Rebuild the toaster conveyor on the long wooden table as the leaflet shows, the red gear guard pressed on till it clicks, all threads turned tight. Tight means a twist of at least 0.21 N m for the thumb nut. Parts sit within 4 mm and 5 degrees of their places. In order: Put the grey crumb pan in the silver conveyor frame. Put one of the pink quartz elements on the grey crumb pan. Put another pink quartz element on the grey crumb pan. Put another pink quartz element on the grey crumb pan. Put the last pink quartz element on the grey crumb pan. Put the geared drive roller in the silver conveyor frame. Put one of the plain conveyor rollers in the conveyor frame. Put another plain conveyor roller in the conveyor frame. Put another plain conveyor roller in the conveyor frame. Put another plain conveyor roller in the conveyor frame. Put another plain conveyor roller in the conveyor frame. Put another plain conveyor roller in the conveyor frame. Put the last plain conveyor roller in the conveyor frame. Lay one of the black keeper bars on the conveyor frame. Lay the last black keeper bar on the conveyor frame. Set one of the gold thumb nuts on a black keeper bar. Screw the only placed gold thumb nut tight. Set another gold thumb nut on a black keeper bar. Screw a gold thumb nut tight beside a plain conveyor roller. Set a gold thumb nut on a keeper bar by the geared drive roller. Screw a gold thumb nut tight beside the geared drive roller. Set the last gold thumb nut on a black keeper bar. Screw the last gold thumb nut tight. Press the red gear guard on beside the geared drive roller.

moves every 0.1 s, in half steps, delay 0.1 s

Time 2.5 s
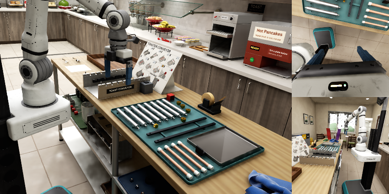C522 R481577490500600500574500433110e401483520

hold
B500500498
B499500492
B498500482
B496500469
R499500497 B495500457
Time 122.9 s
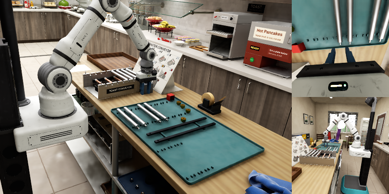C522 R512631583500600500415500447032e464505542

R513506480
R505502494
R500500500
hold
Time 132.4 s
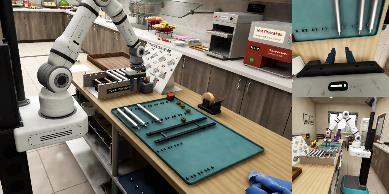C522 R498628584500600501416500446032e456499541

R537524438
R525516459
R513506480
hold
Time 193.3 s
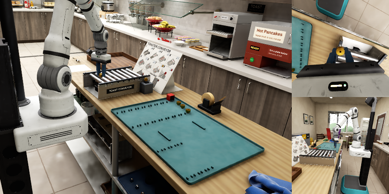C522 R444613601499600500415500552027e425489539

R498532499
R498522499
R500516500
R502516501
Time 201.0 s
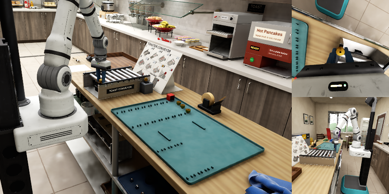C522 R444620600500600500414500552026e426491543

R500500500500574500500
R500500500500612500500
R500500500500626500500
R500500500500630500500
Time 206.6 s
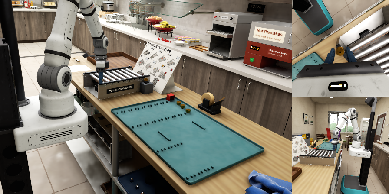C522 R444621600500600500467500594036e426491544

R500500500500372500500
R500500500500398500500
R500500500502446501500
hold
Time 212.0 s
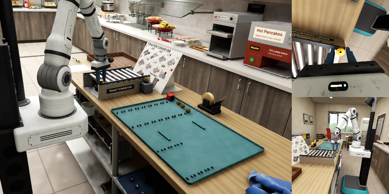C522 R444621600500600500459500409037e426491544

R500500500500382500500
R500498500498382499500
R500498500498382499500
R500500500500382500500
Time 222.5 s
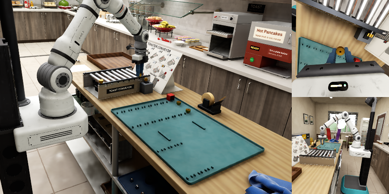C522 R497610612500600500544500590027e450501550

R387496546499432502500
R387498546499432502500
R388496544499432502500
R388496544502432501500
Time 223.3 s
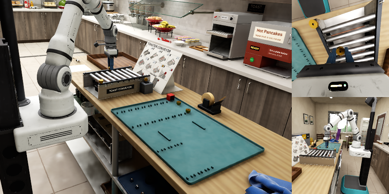C522 R451608629501600500452500588027e429498556

R386498545501434503500
R387496546502432501500
R391496543500434500500
R399498540500440500500
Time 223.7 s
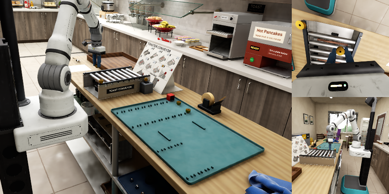C522 R429608638500600500417500556027e420500560

R420500532499454502500
R446498522501468503500
R473498512501482503500
hold
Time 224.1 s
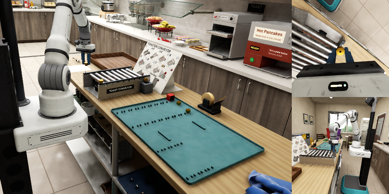C522 R411608645500600500403500523027e413503565

R500500500500500500500
hold
hold
hold
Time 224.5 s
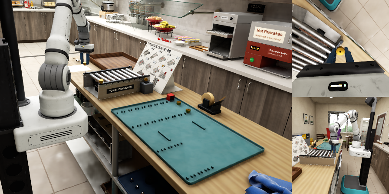C522 R411608645500600500402500522027e413503565

R500518500
R500536500
R500546500
R500540500
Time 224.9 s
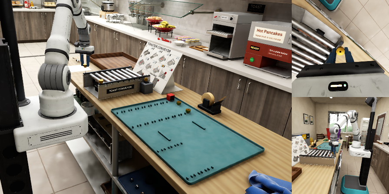C522 R411612645500600500403500522027e413504566

R500530500
R500522500
R500518500
R500516500
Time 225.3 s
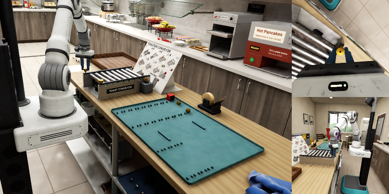C522 R411618645500600500403500522027e413506569

hold
R500504500
hold
hold
R501504498500548500500
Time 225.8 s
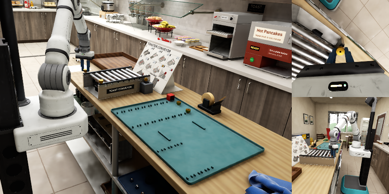C522 R411620645500600500403500522027e413507570

R501504498500598500500
R501504498500628500500
R501504498500630500500
R501504498500630500500
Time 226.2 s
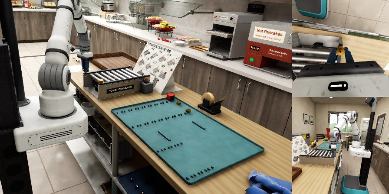C522 R411620645500600500435500576027e413507570

R501504498500630500500
R502504496499630502500
R500504496499630502500
R500504496500632500500
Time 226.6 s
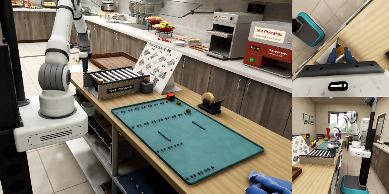C522 R411620645500600500530500596027e413507570

R500504496500632500500
R500504496500630500500
R499504497500630500500
R499504497499630502500
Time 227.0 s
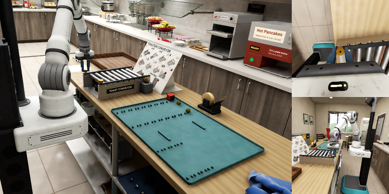C522 R411620645500600501588500547027e413507570

R497504497499630502500
R497504497499630502500
R497504497499630502500
R497504497499630502500
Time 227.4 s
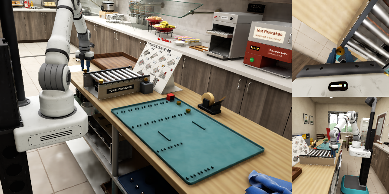C522 R411620645500600501592500460027e412507570

R496504498499630502500
R498504499499632502500
R498504499499632502500
R498504499500630500500
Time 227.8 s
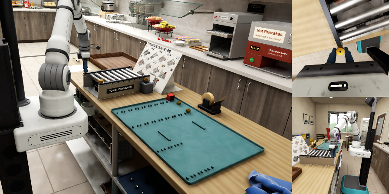C522 R411620645500600500526500404026e412507570

R498504499500630500500
R498504499500630500500
R498504499502630501500
R500504500502630501500
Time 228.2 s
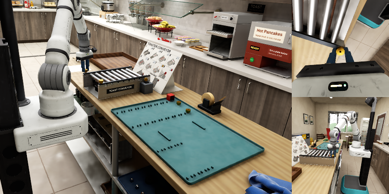C522 R411620645500600500441500419026e412507570

R500504500502622501500
R500502500500582500500
R500504500500536500510
hold
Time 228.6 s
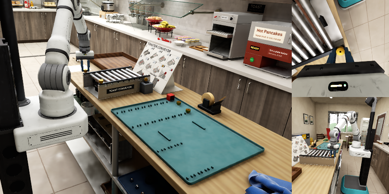C522 R411620645500600500403500475026e413507570

hold
hold
R499498497500492500500
R499498497500450500500
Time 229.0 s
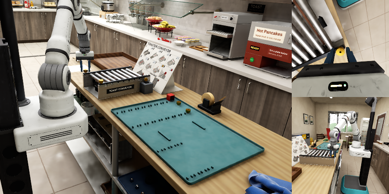C522 R411620645500600500403500474036e412507570

R499500497500404500500
R501500498500378500500
R500500500500372500500
R500500500500370500500
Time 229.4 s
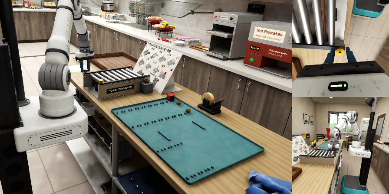C522 R411620645500600500447500415036e413507570

R500500500500370500500
R500500500498372499500
R500498500498372499500
R500500500500372500500
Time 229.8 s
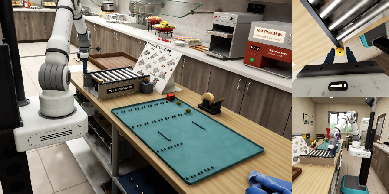C522 R411620645500600500522500402036e413507570

R500500500500370500500
R500500500500370500500
R500500500500372500500
R500500500500372500500
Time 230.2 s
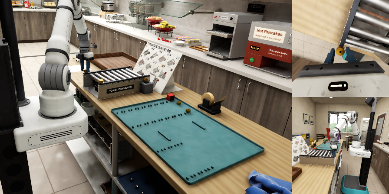C522 R411620645500600500590500457036e413507570

R501498498500372500500
R500498500500370500500
R500500500500370500500
R500500500500372500500
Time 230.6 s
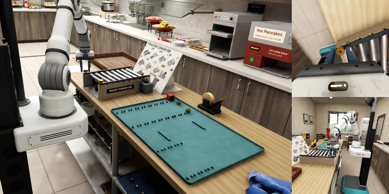C522 R411620645499600500585500553036e413507570

R500500500501372498500
R500500500501372498500
R500500500500370500500
R500500500500370500500
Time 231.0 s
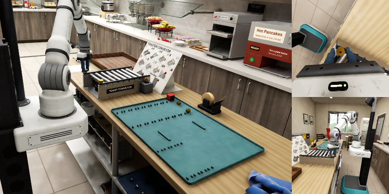C522 R411620645500600500523500597036e413507570

R500500500500372500500
R498500499501372498500
R500500500500372500500
R500500500500370500500
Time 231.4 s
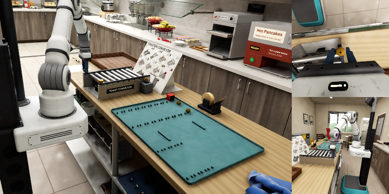C522 R411620645500600500439500579036e413507570

R501500498500380500500
R500498500500420500500
R500498500
R500500500500494500500
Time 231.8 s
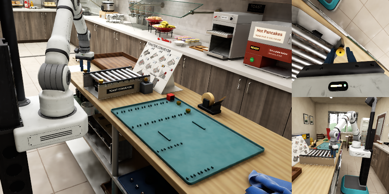C522 R411620645500600500403500522036e413507570

hold
hold
R500498500500500500464
hold
hold
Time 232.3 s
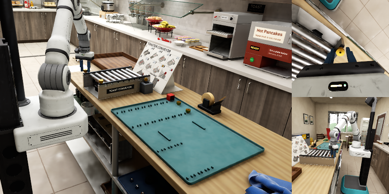C522 R411620645500600500402500522036e413507570

R500500500
hold
hold
R500500500500528500500
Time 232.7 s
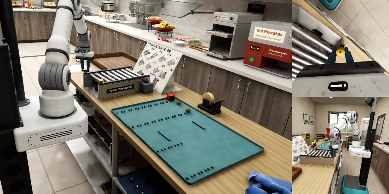C522 R411620645500600500402500522027e413507570

R500500500500574500500
R500500500500612500500
R500500500500626500500
R500500500500630500500
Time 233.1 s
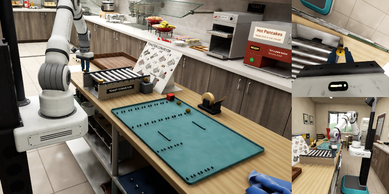C522 R411620645500600500420500561027e413507570

R501500498500630500500
R501500498500630500500
R501500498500628500500
R501500498500628500500
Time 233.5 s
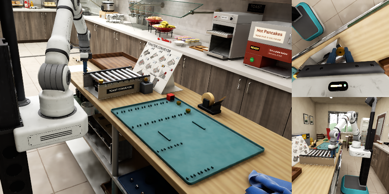C522 R411620645500600500498500600027e413507570

R501500498500628500500
R501500498500630500500
R502500496500630500500
R502500496500630500500
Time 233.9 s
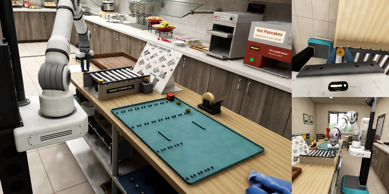C522 R411620645500600500576500565027e413507570

R500500496500628500500
R500500496500628500500
R500500496500628500500
R500500496500630500500
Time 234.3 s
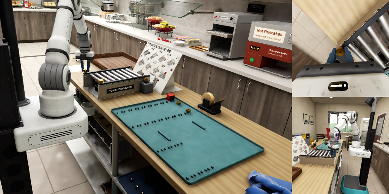C522 R411620645500600500598500481027e413507570

R499500497500630500500
R497500497499628502500
R497500497499628502500
R497500497499630502500
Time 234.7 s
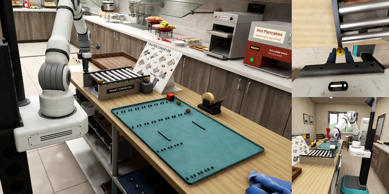C522 R411620645500600500547500412027e413507570

R497500497500630500500
R496500498500628500500
R498500499500628500500
R498500499502630501500
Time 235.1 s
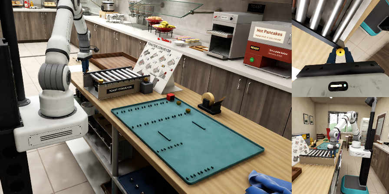C522 R411620645500600500451500413027e413507570

R498500499502630501500
R498500499500602500500
R498500499500554500500
R498500499500516500510
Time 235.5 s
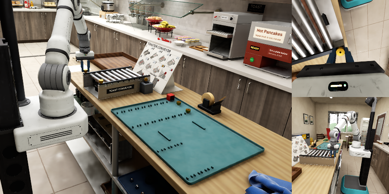C522 R411620645500600500405500468027e413507570

hold
hold
hold
R502500501500474500500
